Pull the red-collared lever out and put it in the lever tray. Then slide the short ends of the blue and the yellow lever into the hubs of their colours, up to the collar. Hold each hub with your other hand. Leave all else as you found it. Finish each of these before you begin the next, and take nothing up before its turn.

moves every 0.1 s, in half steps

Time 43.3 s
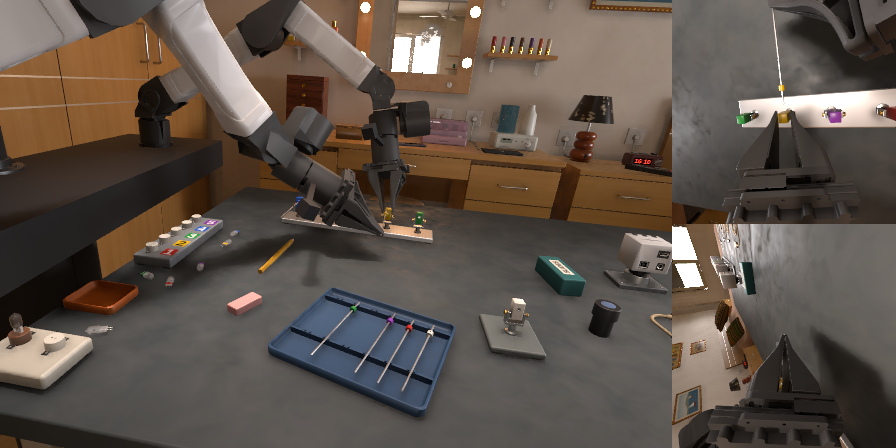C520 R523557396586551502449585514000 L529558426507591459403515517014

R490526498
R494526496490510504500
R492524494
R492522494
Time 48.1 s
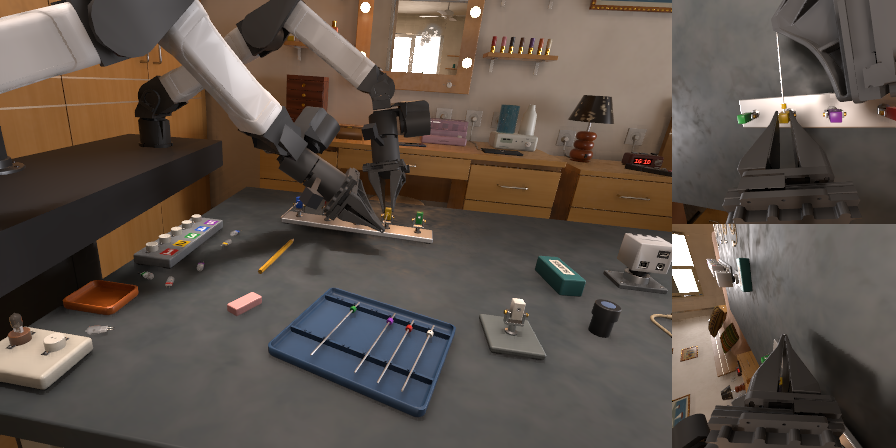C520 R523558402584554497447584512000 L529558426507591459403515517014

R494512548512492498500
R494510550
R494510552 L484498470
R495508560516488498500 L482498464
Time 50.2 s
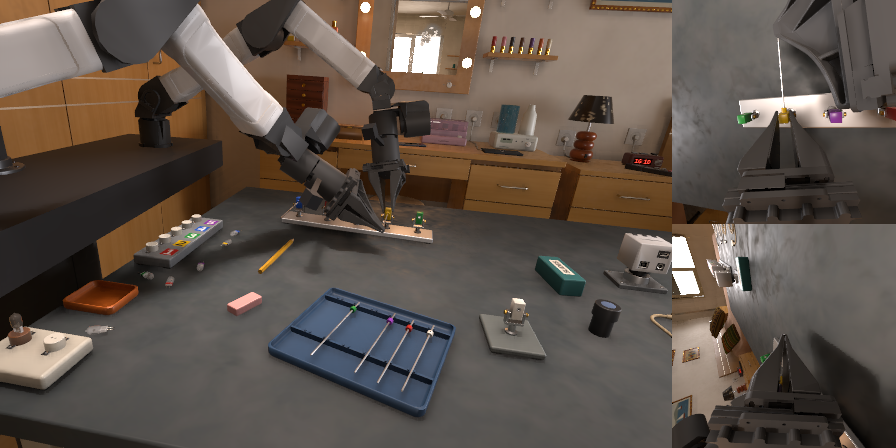C520 R524558403584554496447584513000 L529558426507591459403515517014

R492506550512490498500 L482498468492506504500
R493504558514488498500 L480496462490508506500
R493504558516488498500
hold
R493504558 L478496462
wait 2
R496500532508494498500 L490498480494504502493
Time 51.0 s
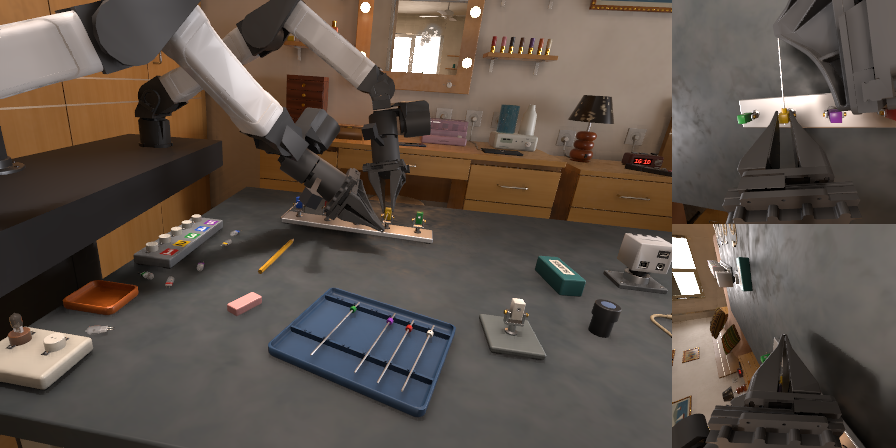C520 R524558403584554496447584513000 L529558426506591459403515517014

R500496510502498498526 L498498494498500500493
R500494504 L500498498500500498493
R500496504502498500500 L500498498
L500498498
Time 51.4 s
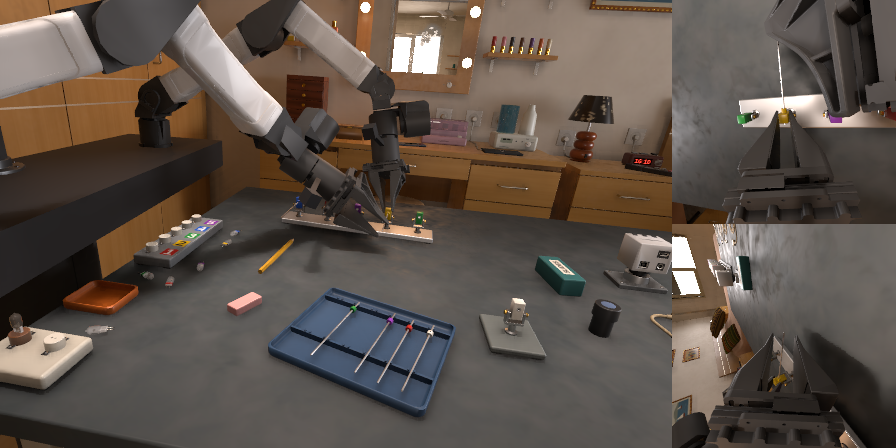C520 R524558403584553496448584513027 L529558426507591459402515517013

L500498498500500498521
hold
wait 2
R496494506
R486476508504500498500
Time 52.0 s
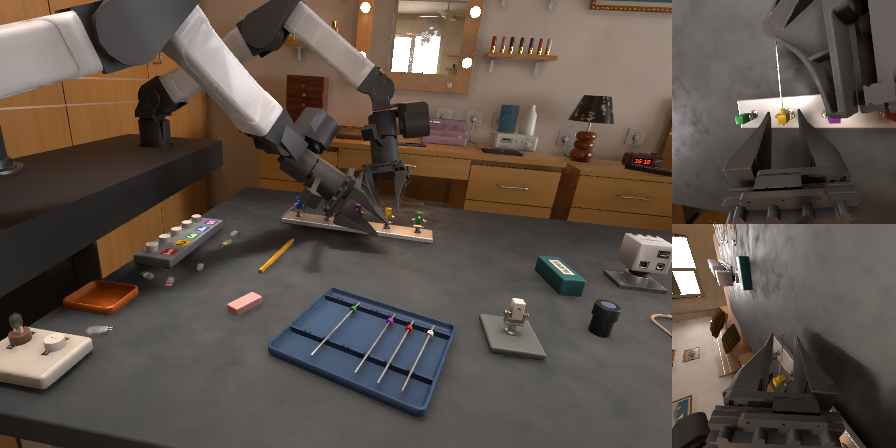C520 R524558403584553496448584513027 L529558426506591459402514517034

R472456508504502496500 L502490496498502498500
R456430504508502494500 L502464492
R446394500510502490500 L500438490496504496500
R446364482 L490414498
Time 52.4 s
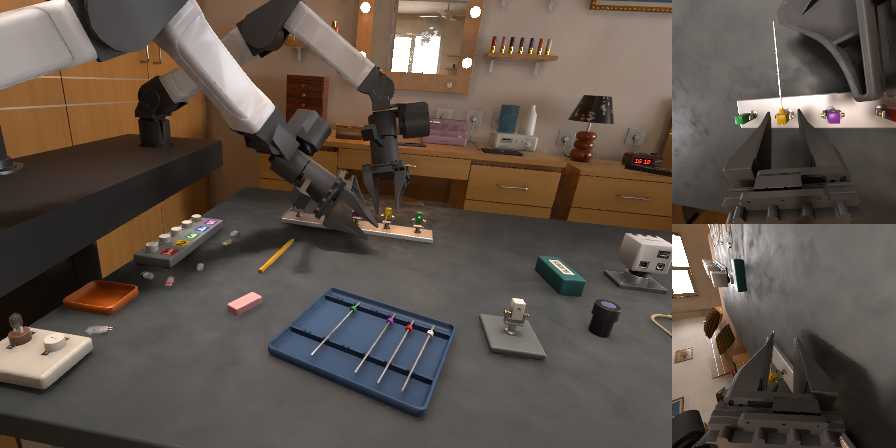C520 R519559402583556495445583510027 L529558426506591459402514517034

R450348462516502484500 L482392512496504496500
R453358436514502486500 L468374530496504492500
R449378416510500490500 L450374546
R449408414 L437398557496502494500
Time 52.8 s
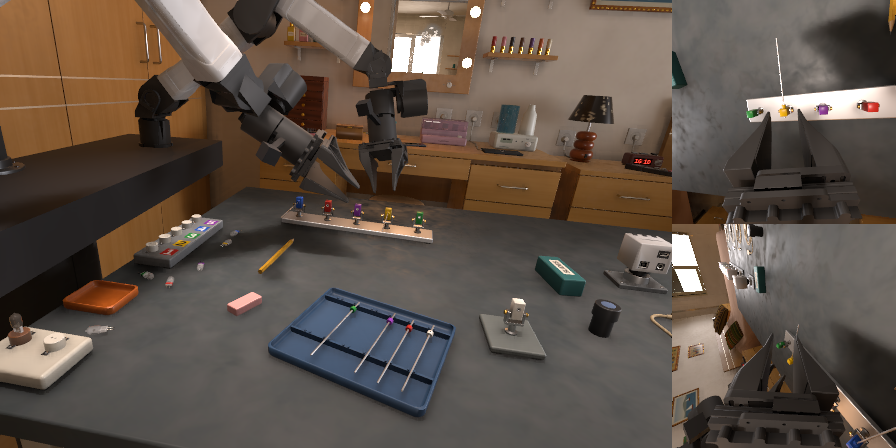C520 R510541396584554497447584513027 L527547427507591459403516518034

R453432418504500496500 L435426559496500496500
R465450434 L444448547
R476462452 L454462528
R484470470504498498500 L472466514
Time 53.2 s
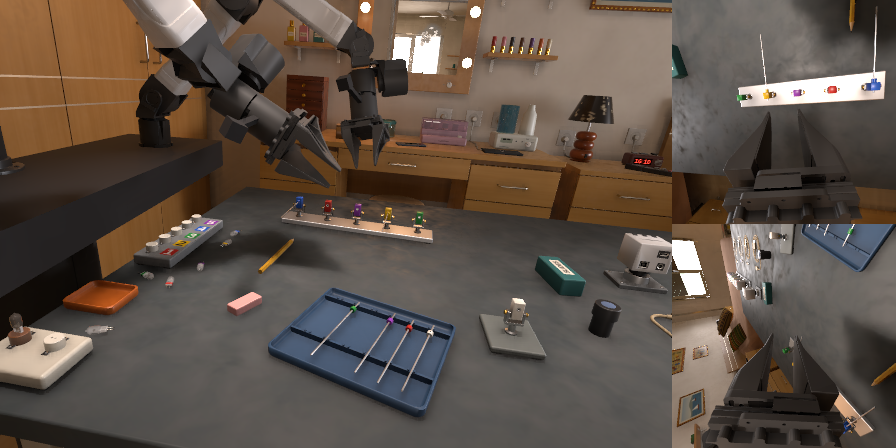C520 R501533382585553496448584513027 L517538436508591459403516516034

R490474484 L484470506
R496478492 L490474504
hold
L498480504498500496500
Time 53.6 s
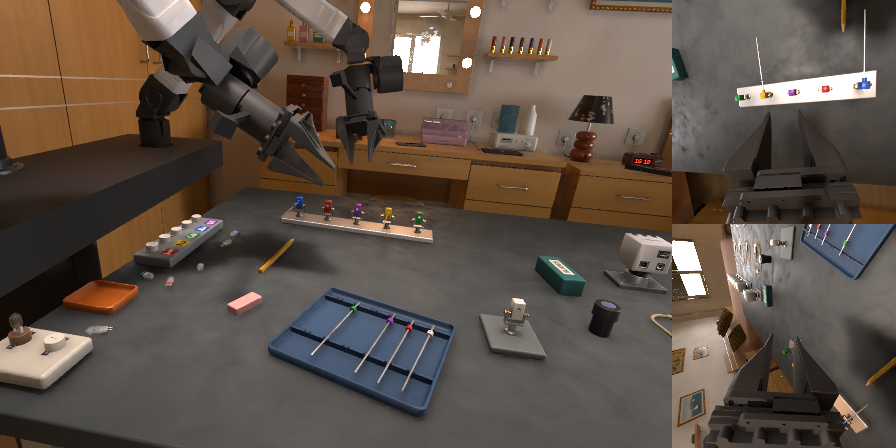C520 R500531380584553496447584513027 L515537437508591458403516517034

hold
hold
hold
hold
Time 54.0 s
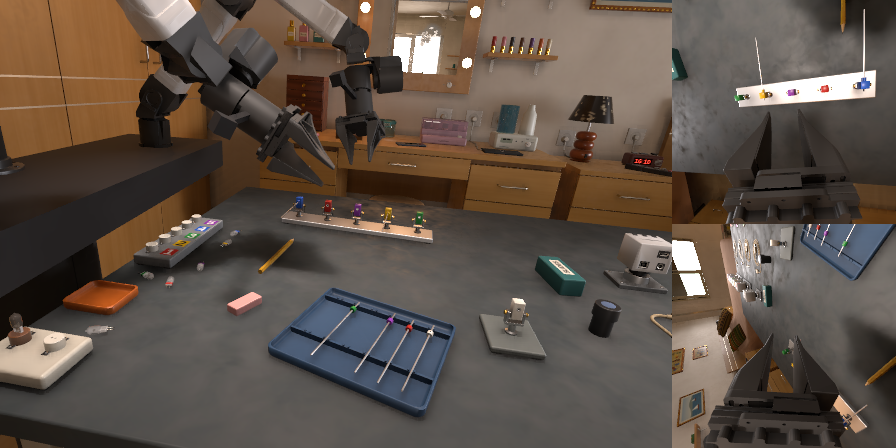C520 R499532380584554496447584513027 L515537437508591458403516517034

hold
hold
hold
hold
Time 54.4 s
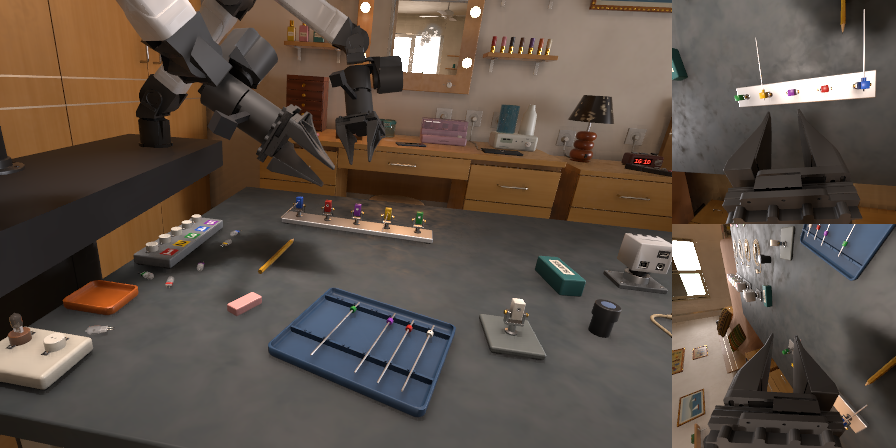C520 R499532380584554496447584513027 L515537437508591458403516517034

done
